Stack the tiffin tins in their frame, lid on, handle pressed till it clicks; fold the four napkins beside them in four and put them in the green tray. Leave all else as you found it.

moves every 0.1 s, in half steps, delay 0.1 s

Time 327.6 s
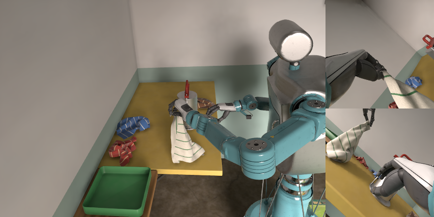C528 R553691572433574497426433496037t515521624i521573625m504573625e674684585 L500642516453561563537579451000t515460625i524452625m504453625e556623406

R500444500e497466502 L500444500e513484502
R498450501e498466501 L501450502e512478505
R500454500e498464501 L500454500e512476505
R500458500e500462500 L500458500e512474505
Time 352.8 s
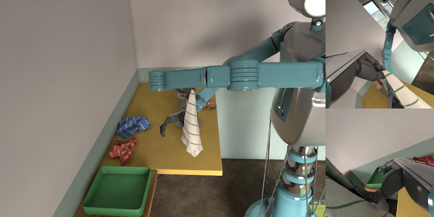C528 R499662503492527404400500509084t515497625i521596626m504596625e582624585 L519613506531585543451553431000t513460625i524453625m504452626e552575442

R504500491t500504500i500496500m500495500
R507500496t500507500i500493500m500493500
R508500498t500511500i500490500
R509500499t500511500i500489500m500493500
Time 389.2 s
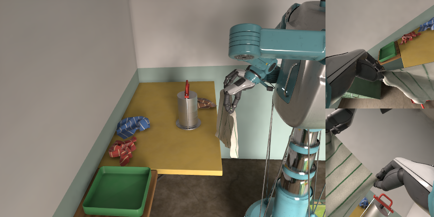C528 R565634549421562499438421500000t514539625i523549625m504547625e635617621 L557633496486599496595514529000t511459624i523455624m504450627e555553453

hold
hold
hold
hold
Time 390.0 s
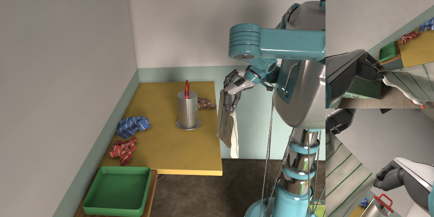C528 R565634549421562499438421500000t514539625i523549625m504547625e635617621 L557633496486599496595514529000t511459624i523455624m504450627e555553453

hold
hold
hold
hold
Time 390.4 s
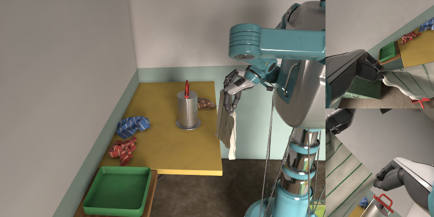C528 R565634549421562499438421500000t514539625i523549625m504547625e635617621 L557633496486599496595514529000t511459624i523455624m504450627e555553453

hold
hold
hold
hold
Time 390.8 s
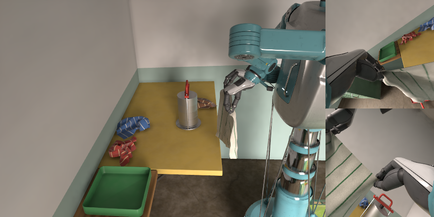C528 R565634549421562499438421500000t514539625i523549625m504547625e635617621 L557633496486599496595514529000t511459624i523455624m504450627e555553453

hold
hold
hold
hold
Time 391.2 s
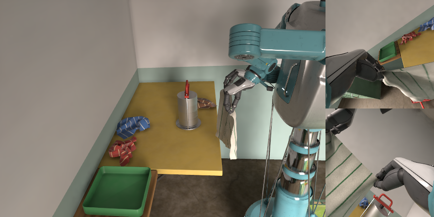C528 R565634549421562499438421500000t514539625i523549625m504547625e635616621 L557633496486599496595514529000t511459624i523455624m504450627e555553453

hold
hold
hold
hold
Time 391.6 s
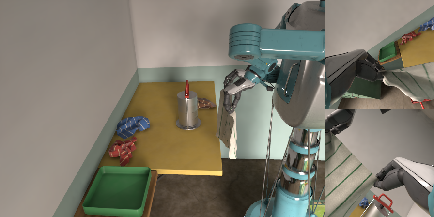C528 R565634549421562499438421500000t514539625i523549625m504547625e635616621 L557633496486599496595514529000t511459624i523455624m504450627e555553453

hold
hold
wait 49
R504500500501498495500
R511500498502496487500 L497502499
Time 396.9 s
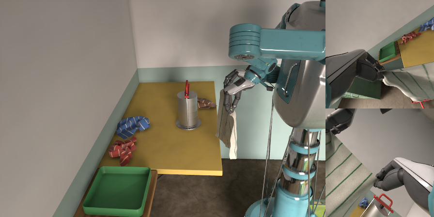C528 R565634549422562499438422500000t514539625i523549625m504547625e635616621 L557633496486599496595514529000t511459624i523455624m504450627e555553453

R515500498502494480500 L496504500
R517504497500492477500 L495506503499500503500
R514512496500492481500 L495514503
R509520499500494488500 L494522501
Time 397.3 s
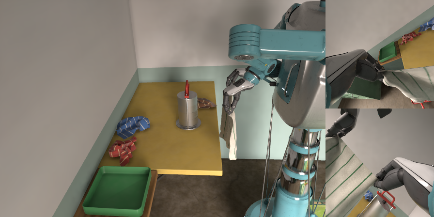C528 R569635548431573496427431496000t514539625i523549625m504547625e636614623 L556635496485599495594516529000t511459624i523455624m504450627e555554453

R504526500500498493500 L496528500
R502530499 L498530501
R500532500 L500530500
R498530501 L500530500
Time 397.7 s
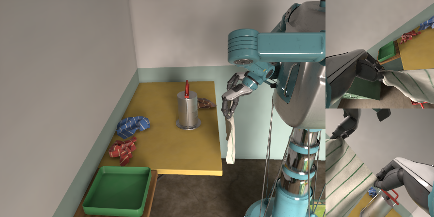C528 R570641548435576495425435495000t514539625i523549625m504547625e637614623 L555641496485599495594516529000t511459624i523455624m504450627e554558454

R500524500 L498524501
R500518500 L500518500
R500510500 L500510500
hold
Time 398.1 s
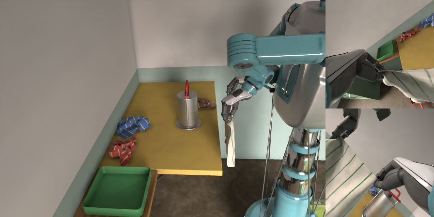C528 R569645548435576495425435494000t514539625i523549625m504547625e637615623 L555645496485599495594516529000t511459624i523455624m504450627e554562456

hold
hold
hold
hold
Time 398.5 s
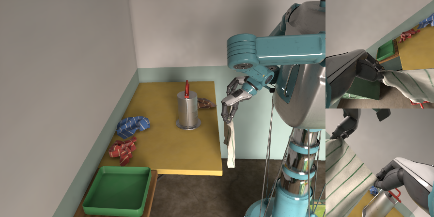C528 R570645548435576495425435495000t514539625i523549625m504547625e638615623 L555646496485599495594516529000t511459624i523455624m504450627e554562456

hold
hold
hold
hold
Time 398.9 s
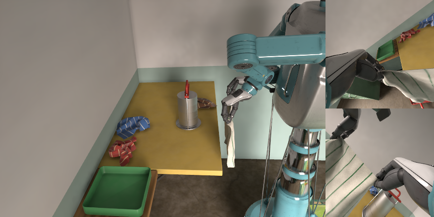C528 R569645548435576495425435495000t514539625i523549625m504547625e638615623 L555646496485599495594516529000t511459624i523455624m504450627e554562456

hold
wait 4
R487500501e487498501 L491500501
R472502503e479498501 L478500502
R457504507499502503500e477498497 L467504503e499506482
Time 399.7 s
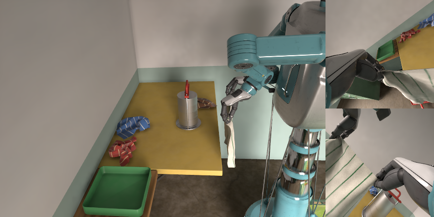C528 R568645548435576495425435495000t514539625i523549625m504547625e636615623 L554646496485599495594516529000t511459624i523455624m504450627e554562455

R450506509499504503500 L463506504e499518475
R447506508 L461506505e499512479
R447508505500502500500 L458508504e500516481
R449510507501504502500 L457510507e500522477
